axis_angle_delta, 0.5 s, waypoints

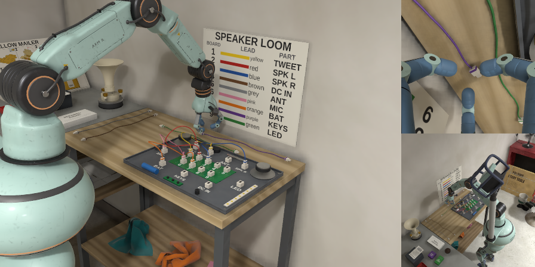R 642 6 35, 19 4 -98, -62 78 -9, 37, tips 0 -23 133, 20 12 132, -27 16 135. Base. Camera -412 -900 603, 69 61 -39, 67 -74 2

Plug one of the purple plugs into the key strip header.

position: 0.1 1.6 -0.6; rotation: -0.02 0.25 0.97 31.8; gripper: 2.7; thumb: 0.0 0.1 -0.1; index: -0.3 -0.2 0.0; middle: 0.8 -0.5 -0.3
base: 0.0 0.0 0.0
